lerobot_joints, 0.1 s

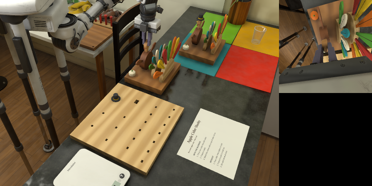R joints -62 107 63 113 62 106 -127, 628 6 182, 0 0 -100, 93 -38 0, 15. Torso joints 688. Base. Camera 691 -1056 844, -6 73 -68, 99 10 2
{"j1.pos": -62.0, "j2.pos": 107.5, "j3.pos": 63.5, "j4.pos": 113.3, "j5.pos": 62.4, "j6.pos": 105.8, "j7.pos": -127.2, "grip.pos": 13, "t1.pos": 687.7, "forward.pos": 0.0, "left.pos": 0.0, "turn_left.pos": 0.0}

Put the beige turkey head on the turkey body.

{"j1.pos": -62.0, "j2.pos": 107.4, "j3.pos": 63.6, "j4.pos": 113.4, "j5.pos": 62.5, "j6.pos": 105.7, "j7.pos": -127.2, "grip.pos": 31, "t1.pos": 687.6, "forward.pos": -0.2, "left.pos": -0.1, "turn_left.pos": 0.0}
